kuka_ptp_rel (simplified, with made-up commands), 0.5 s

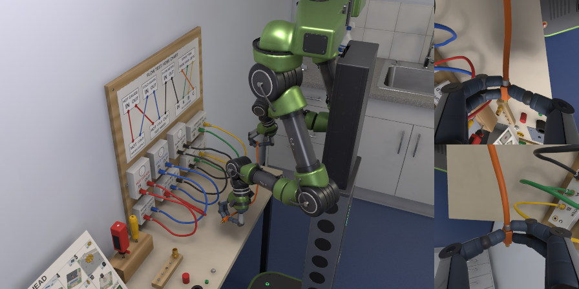R joints 1 -31 127 -16 -110 -23, 287 -256 1011, 39 -3 -92, 86 37 35, 7, tips 0 -10 125, 12 13 131, -12 14 132. L joints -24 -37 121 -11 -103 3, 238 203 959, 40 4 -92, -84 42 -35, 7, tips 0 10 125, 12 -13 131, -12 -14 131. Torso joints 841. Base. Camera -260 1354 2106, 36 -76 -54, -91 -42 -1

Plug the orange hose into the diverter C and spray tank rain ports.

R: PTP_REL {A1 16.33, A2 8.27, A3 -0.90, A4 -0.11, A5 3.24, A6 -31.68}
R: GRIP(0.0)
R: SET_thumb({thumb_x 0.0, thumb_y -5.0, thumb_z 5.1})
R: SET_index({index_x 0.0, index_y 5.0, index_z 4.1})
R: SET_middle({middle_x 0.0, middle_y 4.9, middle_z 3.2})
L: PTP_REL {A1 -25.22, A2 2.58, A3 3.13, A4 1.47, A5 -1.59, A6 5.44}
L: GRIP(0.0)
